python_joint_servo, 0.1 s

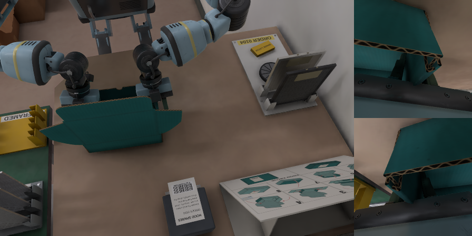R joints 111 37 -96 111 53 -84 85, 536 -170 23, 41 -13 -90, 12 99 -9, 31. L joints 112 24 -97 102 55 -83 80, 554 84 23, 42 8 -90, 2 99 10, 31. Torso joints 358. Base. Camera 1015 36 799, -48 11 -87, 23 97 0
right.servo_j([1.932, 0.646, -1.676, 1.942, 0.923, -1.467, 1.478])
right.gripper.move(0.031)
left.servo_j([1.956, 0.414, -1.693, 1.772, 0.960, -1.440, 1.399])
left.gripper.move(0.031)
torso.move(0.358)
base.move(0.000, 0.000, 0.000)

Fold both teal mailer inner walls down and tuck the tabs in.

right.servo_j([1.903, 0.633, -1.717, 1.905, 0.870, -1.463, 1.490])
right.gripper.move(0.030)
left.servo_j([1.930, 0.403, -1.734, 1.739, 0.914, -1.434, 1.409])
left.gripper.move(0.030)
torso.move(0.356)
